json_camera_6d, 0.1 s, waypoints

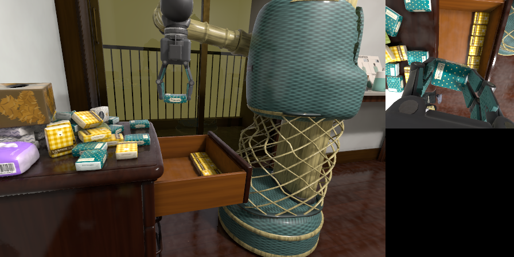R -52 -103 579, -4 96 29, 100 2 6, 66. Base. Camera 872, 3 -96 -29
{"arm": {"position": [-0.052, -0.103, 0.579], "rotation": [-0.048, -0.296, 0.954, 0.998, 0.024, 0.058], "gripper": 0.066}, "base": [0.000, 0.000, 0.000]}

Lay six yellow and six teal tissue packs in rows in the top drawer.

{"arm": {"position": [-0.041, -0.073, 0.585], "rotation": [-0.015, -0.292, 0.956, 0.999, 0.033, 0.026], "gripper": 0.064}, "base": [0.000, 0.000, 0.000]}
